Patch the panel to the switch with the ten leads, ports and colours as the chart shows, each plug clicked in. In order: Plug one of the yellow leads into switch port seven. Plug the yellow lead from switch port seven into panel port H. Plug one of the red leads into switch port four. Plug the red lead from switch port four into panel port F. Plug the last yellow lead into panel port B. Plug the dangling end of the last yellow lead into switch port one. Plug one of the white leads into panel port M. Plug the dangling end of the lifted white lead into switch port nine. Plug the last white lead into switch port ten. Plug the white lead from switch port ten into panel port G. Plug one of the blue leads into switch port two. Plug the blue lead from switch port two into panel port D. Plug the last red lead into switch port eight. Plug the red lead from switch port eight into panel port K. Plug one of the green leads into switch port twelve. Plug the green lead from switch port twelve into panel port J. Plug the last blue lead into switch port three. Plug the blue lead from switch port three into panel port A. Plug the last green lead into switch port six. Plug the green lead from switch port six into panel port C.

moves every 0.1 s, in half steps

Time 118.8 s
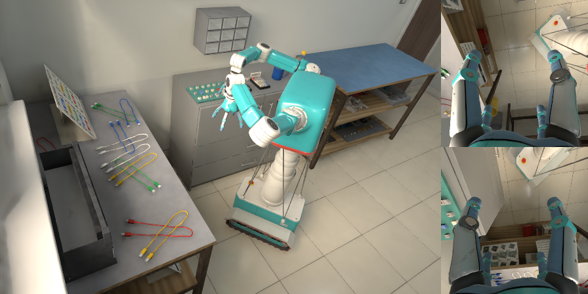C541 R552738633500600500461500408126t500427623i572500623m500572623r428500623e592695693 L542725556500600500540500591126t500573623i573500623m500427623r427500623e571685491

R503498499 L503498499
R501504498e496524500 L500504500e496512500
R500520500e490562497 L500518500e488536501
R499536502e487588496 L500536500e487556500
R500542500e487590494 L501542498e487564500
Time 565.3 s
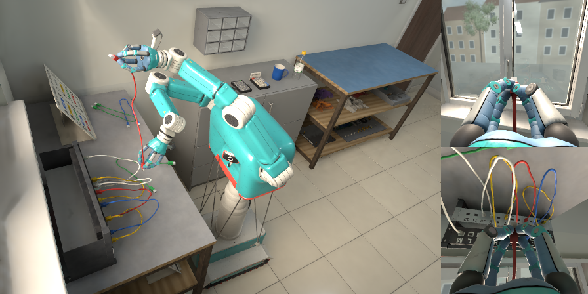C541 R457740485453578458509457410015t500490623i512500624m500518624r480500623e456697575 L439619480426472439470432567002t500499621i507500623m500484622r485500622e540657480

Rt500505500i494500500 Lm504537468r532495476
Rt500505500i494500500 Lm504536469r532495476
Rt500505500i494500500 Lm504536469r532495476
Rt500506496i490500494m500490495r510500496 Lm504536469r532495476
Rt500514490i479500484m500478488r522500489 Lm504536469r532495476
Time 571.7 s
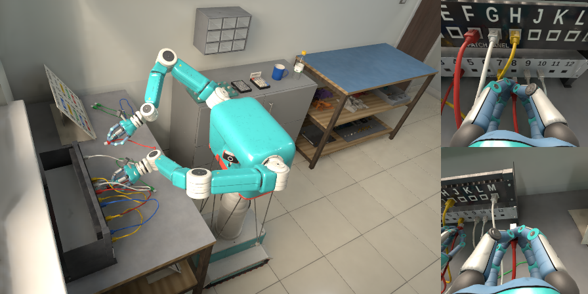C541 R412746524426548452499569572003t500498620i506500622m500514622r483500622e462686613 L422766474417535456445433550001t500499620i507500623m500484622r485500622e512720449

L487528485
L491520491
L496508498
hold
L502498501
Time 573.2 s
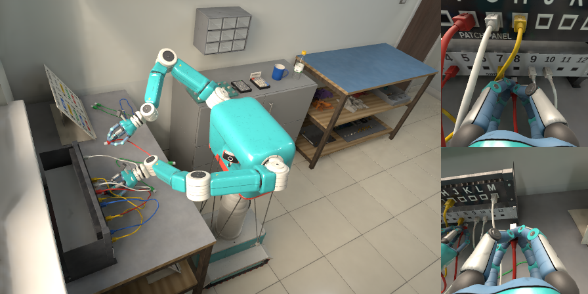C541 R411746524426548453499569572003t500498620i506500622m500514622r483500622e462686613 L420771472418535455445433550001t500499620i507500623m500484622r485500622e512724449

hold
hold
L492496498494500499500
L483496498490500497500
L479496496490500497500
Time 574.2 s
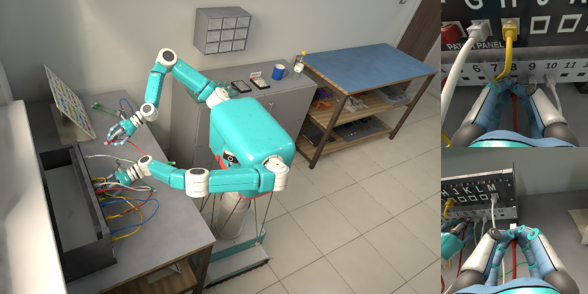C541 R411746524426548453499569572003t500498620i506500622m500514622r483500622e462686613 L414770470418533453444438554001t500499620i507500623m500484622r485500622e511725455

hold
hold
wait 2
L498498499
hold
L498498499
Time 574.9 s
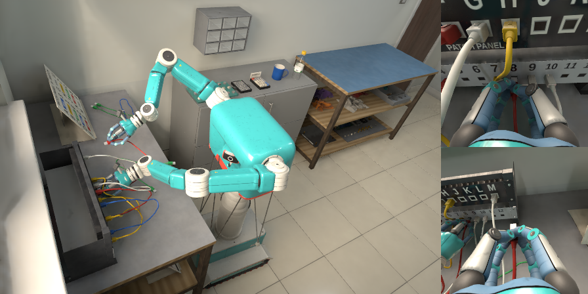C541 R411746524426548453499569572003t500498620i506500622m500514622r483500622e462686613 L413770470418533453444438554001t500499620i507500623m500484622r485500622e511726455

L496496498
L495496497
L495496497
L495498497
L495498497
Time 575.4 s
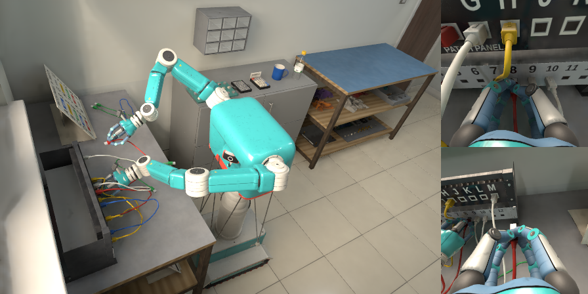C541 R412746524426548453499569572003t500498620i506500622m500514622r483500622e462686613 L412770470418533453443438554001t500499620i507500623m500484622r485500622e511726455

L495496497
hold
hold
hold
L495498497
L493498496
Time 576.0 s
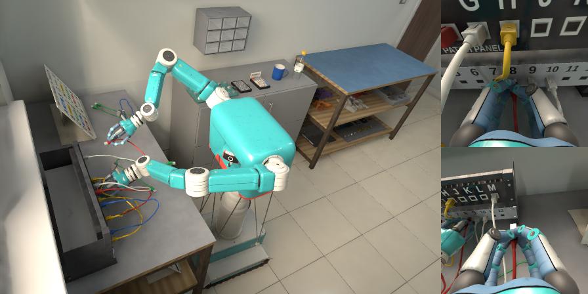C541 R412746524426548453499569572003t500498620i506500622m500514622r483500622e462686613 L412770469418533453443438554001t500499620i507500623m500484622r485500622e511726456

L492498494
L488498492
L488498492
L487498491
L483498489
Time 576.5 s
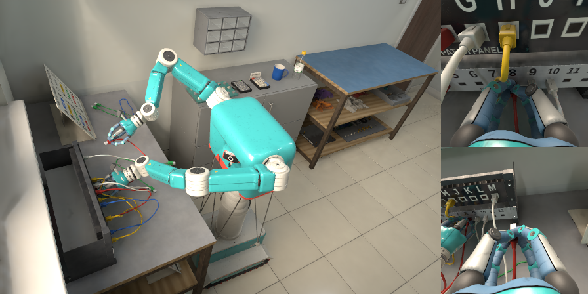C541 R412746524426548452499569572003t500498620i506500622m500514622r483500622e462686613 L411770469418533453443438554001t500499620i507500623m500484622r485500622e511727457

L482500487
L480500486
L483500489
L487500491
Rm500465469 L488500492499500502500
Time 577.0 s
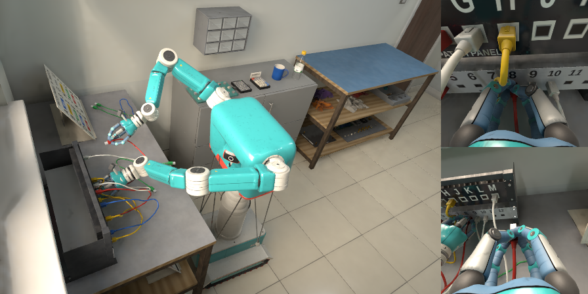C541 R412746524426548452499569572003t500498620i506500622m500514622r483500622e462686613 L410770468419534453443438554001t500498620i507500623m500484622r485500622e511728458

L494500495
L497498496
hold
Rr534500475 L497498496
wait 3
L501498498
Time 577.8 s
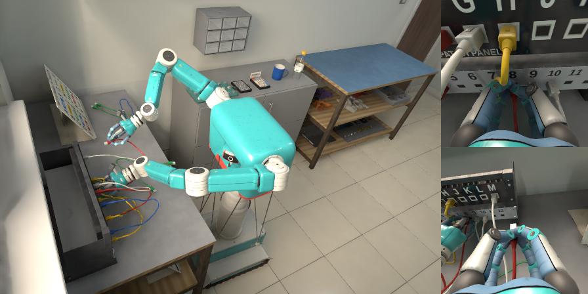C541 R412746524426548453499569572003t500498620i506500622m500514622r483500622e461686613 L410770468418533453444438555001t500499620i507500623m500484622r485500622e511727457

L504496502
hold
L502496501t500480482i466500467m500535472r533500473
L500496500t500489490i474500478m500527481r526500482
Lt500508499i496500494m500510494r509500495
Lt500517502i513500500m500496500r495500501
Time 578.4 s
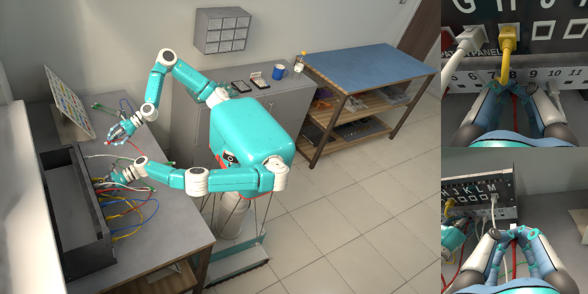C541 R412746524426548453499569572003t500498620i506500622m500514622r483500622e462686613 L410770468418533453444438555002t500500619i507500622m500484622r485500622e511727457

Lt500521504i515500501m500494501r492500501
Lt500518504i516500501m500494501r492500501
Lt500509502i513500501m500495501r493500501
Li510500501m500496501r494500501
hold
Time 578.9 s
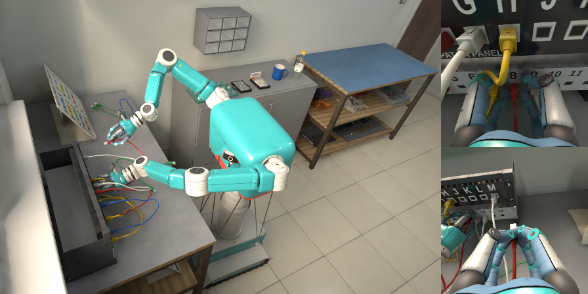C541 R411746524426548453499569572003t500498620i506500622m500514622r483500622e462686613 L410770468418533453444438554030t500521623i525500623m500478623r478500623e511727457

L504498502
L504498502i502500501
L505498503i500500501
L509496504i498500501r499500501
L520492510i497500501m500501500
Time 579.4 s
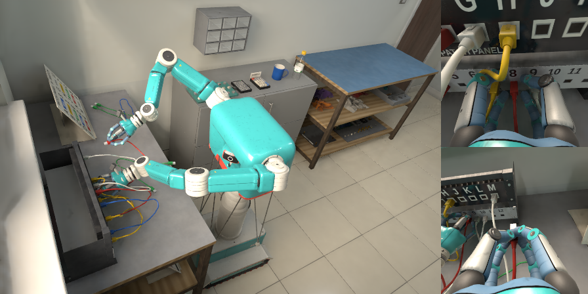C541 R411746524426548453499569572003t500498620i506500622m500514622r483500622e462686613 L411770469418533453443438554032t500522623i527500624m500476624r476500623e511727456

L531486518i496500500m500502500
L541480525r501500500
L548474529i497500499r502500499e501468485
Re502494492 L556464532
L563454536i498500499r502500499
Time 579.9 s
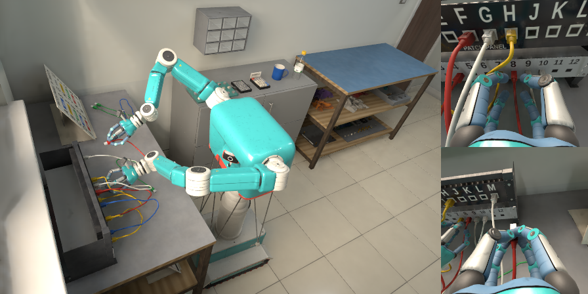C541 R411746524426548453499569572003t500498620i506500622m500514622r483500622e462685613 L422765475418533453444438554030t500522623i522500623m500478624r477500623e512719451

L568446538
L567442536i499500500
L566442524499500497500i501500500
L564444507502500496500t500503500i504500500m500497500r498500500
L557444484504498496500
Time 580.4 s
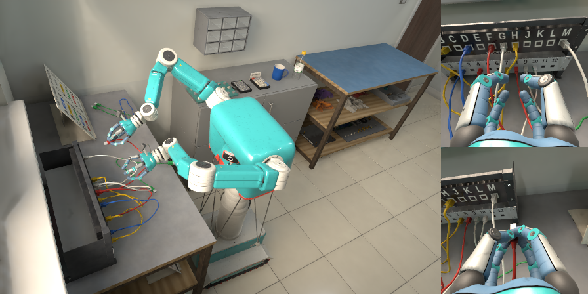C541 R411746524426548452499569572003t500498620i506500622m500514622r483500622e462685612 L440751482418534454443438554031t500522623i522500623m500478624r478500623e514707446

R504496493 L553446461505498494500
R513492460 L548448435509498491500i501500500
R525486423500502500500 L545450415510498489500r499500500
R530482399 L541452400512498490500
R529482392m500465468 L539454394512498490500
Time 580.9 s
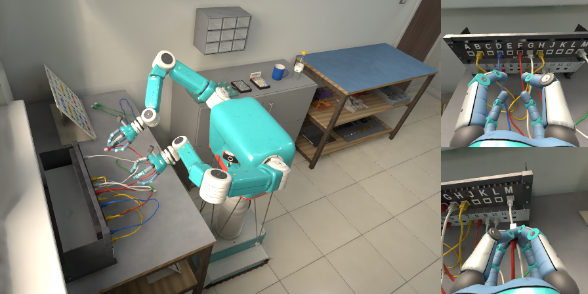C541 R415744510426548453500569572003t500498620i506500622m500514622r483500622e460683598 L452737463422544455438438548036t500525623i525500623m500475624r476500623e527697425

R515490402 L535460403510498489500
R498498419 L529464419509498491500
R475510443 L521474444505498494500
R461516461500500500500 L512482466504500496500
R462514477 L505490485
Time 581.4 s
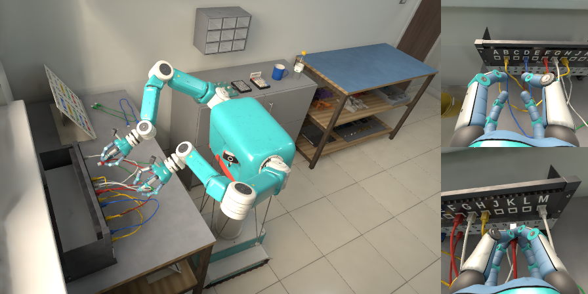C541 R413746490426549454500569572003t500498620i506500622m500514622r483500622e459686579 L459730444426553458433440543036t500525623i525500623m500475624r475500623e543693410

R471510486
R486502493
hold
hold
hold
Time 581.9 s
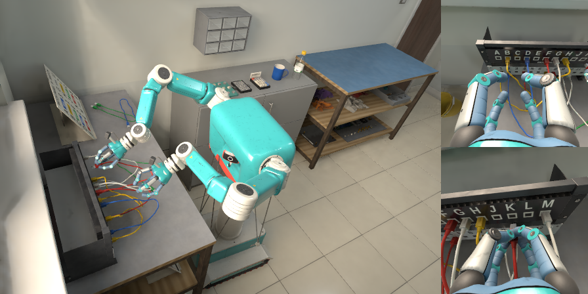C541 R408748488426549453500569572003t500498620i506500622m500514622r483500622e459689577 L459730444426553458432440543036t500525623i525500623m500475624r475500623e544693410

hold
hold
hold
hold
hold
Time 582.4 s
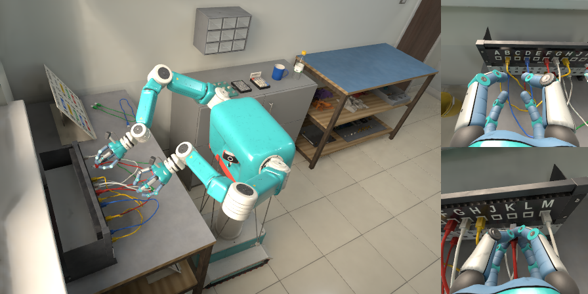C541 R408748488426549453500569572003t500498620i506500622m500514622r483500622e459689577 L459730444426553458432440543036t500525623i525500623m500475624r475500623e543693410

hold
hold
R499500497497502505500
R495500493496504512500
R491502491496504513500
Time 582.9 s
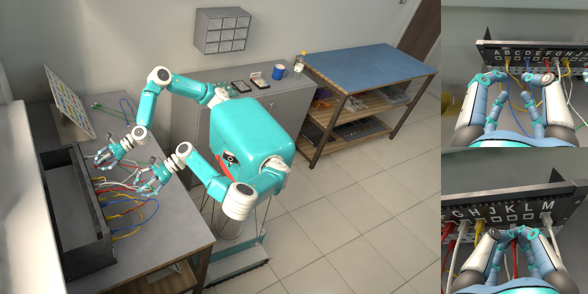C541 R407748487423544454497570571003t500498620i506500622m500514622r483500622e458690576 L459730444426553458432440543036t500525623i525500623m500475624r475500623e543693410

R492500489496502513500
R491500491497500510500
R490496493497500505500
R491496496
R491498496r533500476
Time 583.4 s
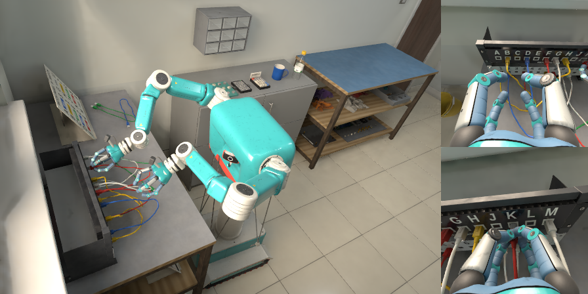C541 R404748484420538453494572569003t500498620i506500622m500514622r483500622e458694573 L459730444426553458432440543036t500525623i525500623m500475624r475500623e543693410

R494498495
R495496497
R496496498
hold
hold
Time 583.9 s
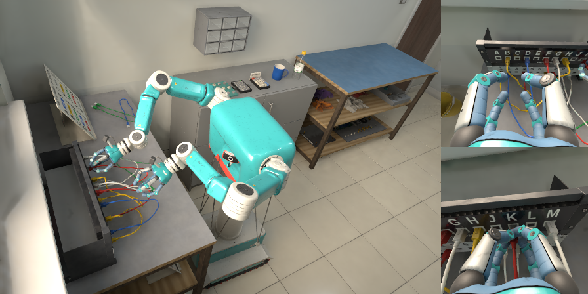C541 R404748484420538453494572569003t500498620i506500622m500514622r483500622e458694573 L459730444426553458432440543036t500525623i525500623m500475624r475500623e543693410

hold
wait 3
R496496498
R495498497
R491498496
R489498495
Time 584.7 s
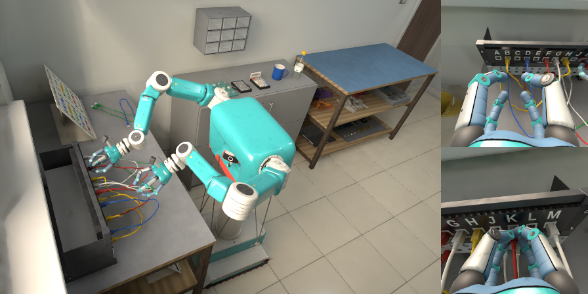C541 R403748483420538453494572569003t500498620i506500622m500514622r483500622e458695572 L459730444426553458432440543036t500525623i525500623m500475624r475500623e543693410

R489498495m500466472r535500472
R486498493
R484498492
R482500491
R484500492
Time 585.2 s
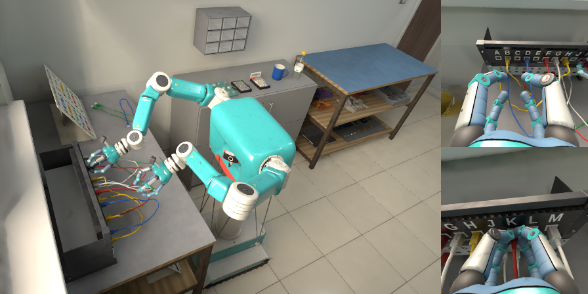C541 R401748483420538453494572569003t500498620i506500622m500514622r483500622e458695571 L459730444426553458433440543036t500525623i525500623m500475624r475500623e543693410

R486500493
hold
R489500495
R493498496
R496498498
R498498499
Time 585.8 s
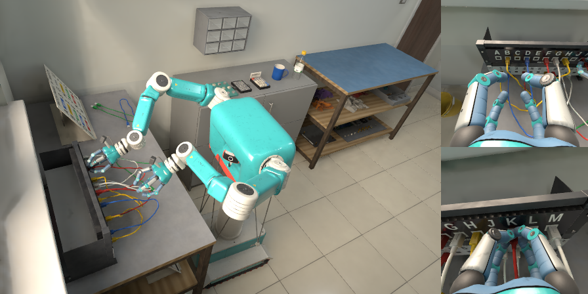C541 R401748483420538453494572569003t500498620i506500622m500514622r483500622e458695571 L459730444426553458432440543036t500525623i525500623m500475624r475500623e543693410

hold
hold
hold
hold
R502498501 L506496496507494504500
R504498502t500520483r535500473 L513492493519488507500
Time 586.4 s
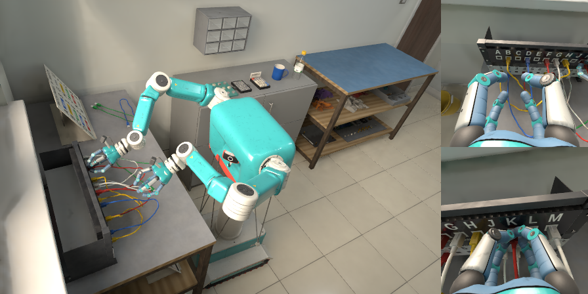C541 R401748483420538453494572569003t500498620i506500622m500514622r483500622e458695571 L460730443427554458432437538036t500525623i525500623m500475624r475500623e544693409

Rt500512490i475500479m500474482r527500482 L522486487537480512500
R502498501t500495499i497500494m500492495r510500495 L531480482552470517500
Rt500482503i514500501m500506501r497500501 L536478478562462520500
Rt500482503i515500501m500509501r495500501 L538478474568458520500
Rm500509501r494500501 L539476475568456520500
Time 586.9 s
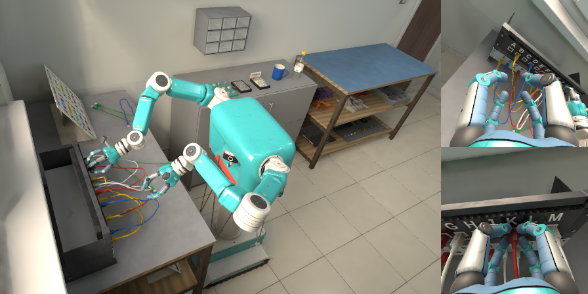C541 R402748483420538453494572569024t500482622i517500622m500519623r480500623e458695571 L468725437429562466442421478036t500525623i525500623m500475624r475500623e553696402

R504496502m500507501 L539476475567454518500
R509494504t500497501m500502500r498500500 L539476475566452515500e548498479
R514492507m500499500r501500500 L540476473566450515500
R526488515r501500500 L541474476565450512500
R538482523 L539476475566448511500
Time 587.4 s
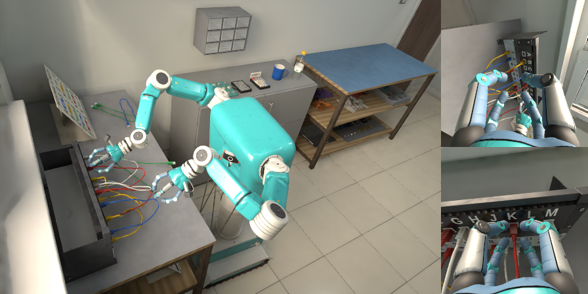C541 R406747485420538453494572569031t500478623i521500623m500522623r478500623e458694573 L479719430433570476478450416036t500525623i525500623m500475624r475500623e566696396

R548474529 L539476475564446510500
R557468533 L540476473563446509500
R560462541501502498500 L540478473562444506500
R552460553501504498500t500497500i504500500m500503500r497500500e515454541 L539476475561444503500
R522474576502508496500 L539476475562442502500
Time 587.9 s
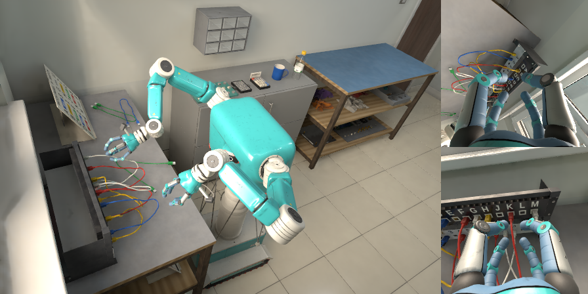C541 R419739497420539455495572570033t500476623i523500623m500523623r477500623e460683583 L489714423438578486530507405036t500525623i525500623m500475624r475500623e579696394

R489492598502512492500t500498500i503500500 L539478475559444503500
R464504612504516488500 L533480478551450501500
R457510617504518488500 L527482482541456498500
R454512620503518490500 L520486487530468497500
R453512622504518488500 L513490493517482497500
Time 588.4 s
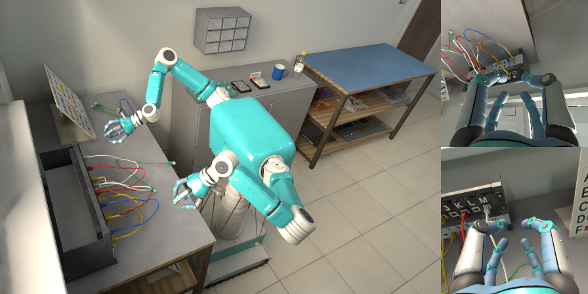C541 R409741529418548469513569571036t500475623i525500623m500525623r475500623e462682607 L497710418443582494563539433036t500525623i525500623m500475624r475500623e587696393

R453510622504518488500 L506494496507492499500
R454510620503518490500e524508572
R454512620503520490500e527508567
R454512620503520490500e524520568 Le504494502
R453512622504520493500e522530567
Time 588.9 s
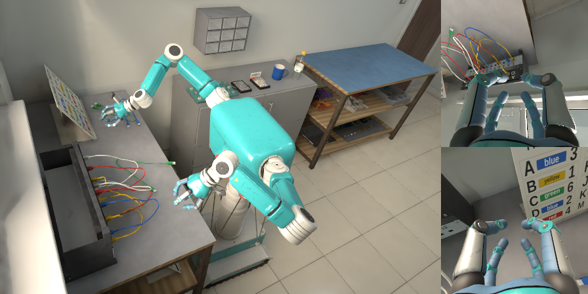C541 R396745562419556485532565569036t500475623i525500623m500525623r475500623e468685628 L497710418443582494565540435036t500525623i525500623m500475624r475500623e588695394

R452510624504520493500
R453512622504520491500
R454510620504520491500e520524541
R453510622504520493500 L502498501
R454512620504520493500
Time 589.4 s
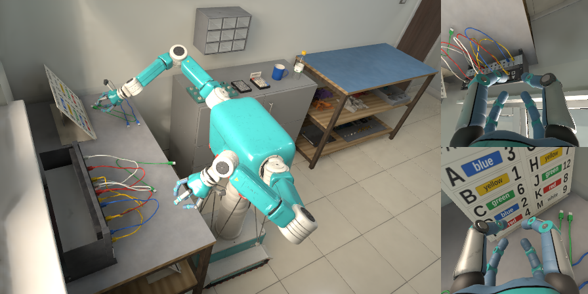C541 R382749595422563502550560563036t500475623i525500623m500525623r475500623e474692641 L497710418443582494565540435036t500525623i525500623m500475624r475500623e588695394

R454512620504520493500
R454512620503520495500
R453512622503520495500
R453512622504520493500e487508489
R456512615504520496500e480506481
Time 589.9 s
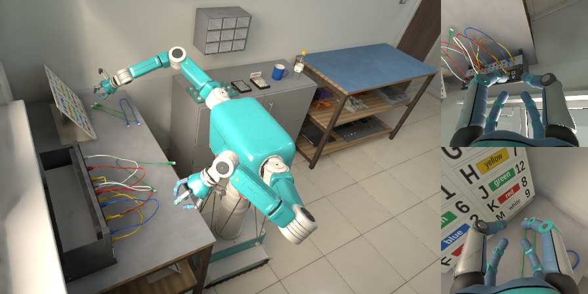C541 R369754628428567518564554554036t500475623i525500623m500525623r475500623e474695642 L497710418443582494565540435036t500525623i525500623m500475624r475500623e588695394

R458514607504518497500e475522483
R467530584504514497500e474534485
R476546562504510497500
R488556534503506499500
R496562513
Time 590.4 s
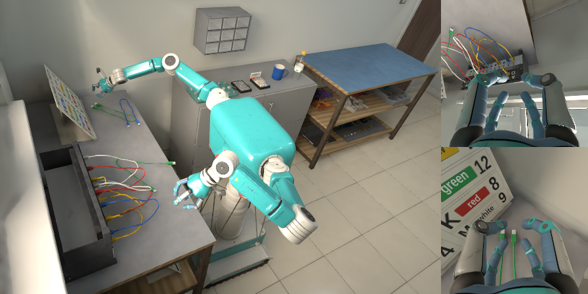C541 R362766646432568526571552549036t500475623i525500623m500525623r475500623e467703637 L497710418443582494565540435036t500525623i525500623m500475624r475500623e588695394

R501554503
R502536501
R503516499
hold
R502498501
hold
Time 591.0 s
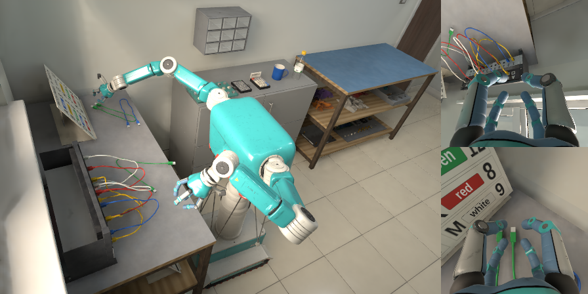C541 R362773646432568527570552549036t500475623i525500623m500525623r475500623e465707636 L497710418443582494565540435036t500525623i525500623m500475624r475500623e588695394

hold
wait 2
R497512501
R494528499
R494538499
R494538499
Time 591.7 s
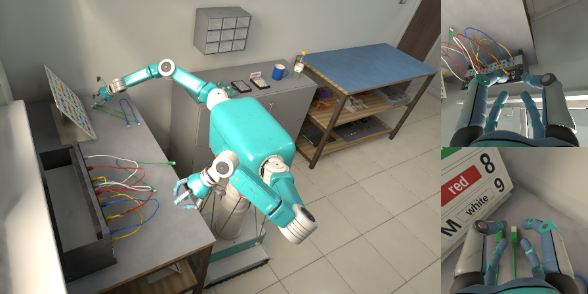C541 R361778646432568527570552549036t500475623i525500623m500525623r475500623e463710634 L497710418443582494565540435036t500525623i525500623m500475624r475500623e588695394

R497532501
R499522502
R500514500
R502506501
R502502501
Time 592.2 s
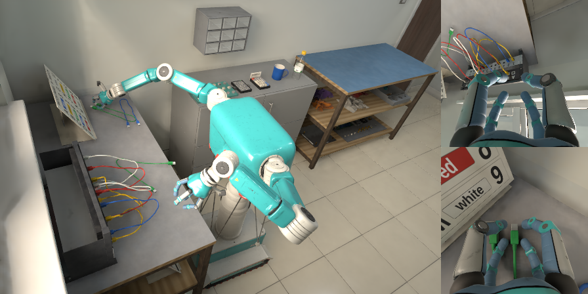C541 R360785646432568527570552549036t500475623i525500623m500525623r475500623e461714632 L497710418443582494565540435036t500525623i525500623m500475624r475500623e588695394

R502500501498500499500t500505500i496500500m500496500r504500500
Ri495500500r505500500
R502500501t500505500m500496500
R503502499t500505500i495500500m500496500r505500500
R504502497t500505500i495500500m500496500r505500500
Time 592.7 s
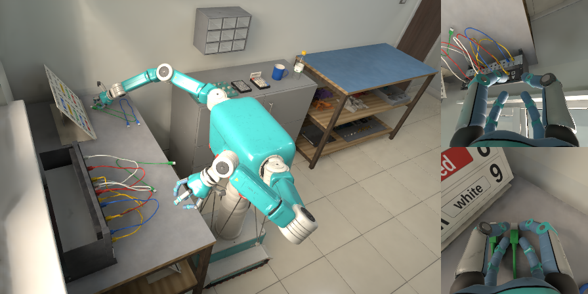C541 R361785646432569526571552548025t500481623i520500623m500520623r481500623e461715632 L497710418443582494565540435036t500525623i525500623m500475624r475500623e588695394

R503504499t500505500i495500500m500496500r505500500
R502504501t500505500i495500500m500501501r499500500
R502504501t500505500i495500500r499500500
R502506501t500505500i495500500m500502500
Rt500505500i495500500
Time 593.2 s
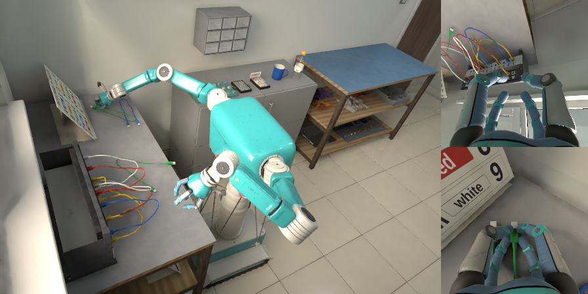C541 R361786645432568526571552548015t500489623i513500623m500517623r483500623e461715632 L497710418443582494565540435036t500525623i525500623m500475624r475500623e588695394

Rt500505500i494500500
Rt500506500i494500500
Rt500506500i494500500
Rt500503499i495500499r499500500
Rt500511492i483500489m500487494r515500493
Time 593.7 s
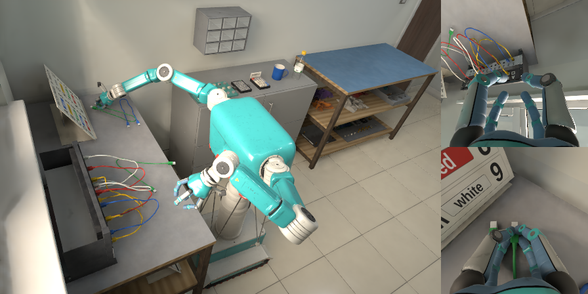C541 R361786645432568526570552548010t500494625i509500625m500518622r483500623e461715632 L497710418443582494565540435036t500525623i525500623m500475624r475500623e588695394

R502502501t500521483i470500475m500473483r528500481
R502498501t500527477i463500463m500465473r536500471
R502490501t500525479
R503480499i465500466e503484499
R502460501t500519485i468500471m500469477r532500476
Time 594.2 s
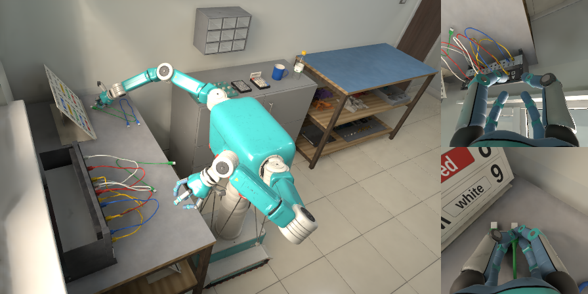C541 R361784645432569526571552548003t500499620i506500623m500516622r485500622e462713632 L497710418443582494565540435036t500525623i525500623m500475624r475500623e588695394

R502446501t500514490i473500479m500475484r526500483
R504450502
R502462501
R500480500
hold
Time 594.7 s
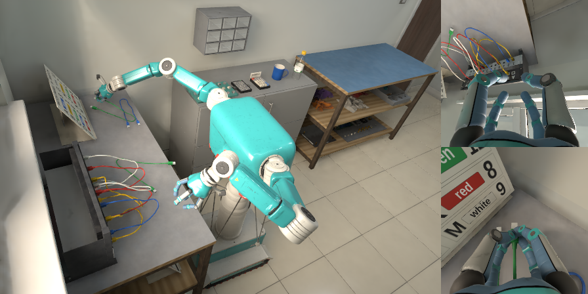C541 R361774645432569526571552548003t500499620i507500623m500516622r485500622e464708634 L497710418443582494565540435036t500525623i525500623m500475624r475500623e588695394

R502496501
hold
hold
hold
R510488489501500503500
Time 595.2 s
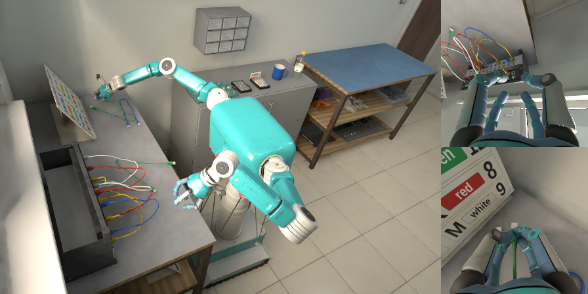C541 R361774645432568526571552548003t500499620i507500623m500516622r485500622e464708635 L497710418443582494565540435036t500525623i525500623m500475624r475500623e588695394

R519476476501498507500
R530462461502498510500
R537456452502498510500
R541452444503496513500
R541452444503496513500
